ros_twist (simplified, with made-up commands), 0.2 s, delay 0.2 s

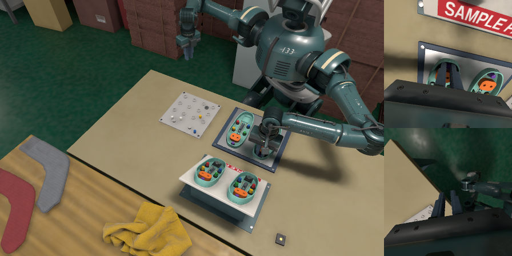R 320 -338 117, -1 0 -100, -100 -2 1, 15. L 397 249 36, -1 0 -100, 42 -91 0, 10. Base. Camera 948 561 897, -37 -52 -77, -81 59 -1

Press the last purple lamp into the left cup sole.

right_twist: {linear: {x: 0.000, y: 0.000, z: 0.000}, angular: {x: 0.00, y: 0.00, z: 0.00}}
right_gripper: {position: 0.015}
left_twist: {linear: {x: -0.001, y: -0.001, z: 0.003}, angular: {x: -0.03, y: -0.01, z: -0.04}}
left_gripper: {position: 0.000}
cmd_vel: {linear: {x: 0.000, y: 0.000}, angular: {z: 0.00}}
